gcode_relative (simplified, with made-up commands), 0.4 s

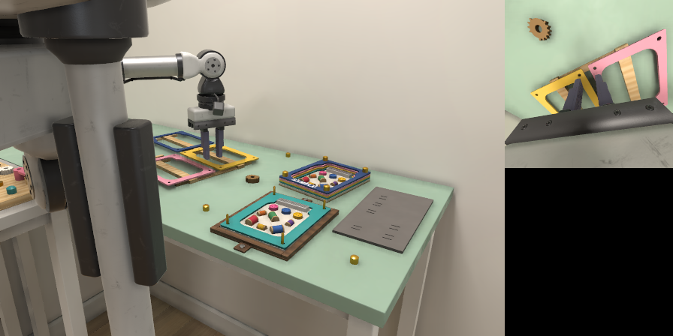R 702 -45 55, 0 -1 -100, -70 72 0, 25. Base. Camera -205 -377 371, 91 23 -35, 25 -97 1

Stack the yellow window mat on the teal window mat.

G91 G1 X30.7 Y25.7 Z-5.4 A-0.1 B0.3 C10.4 S24.3
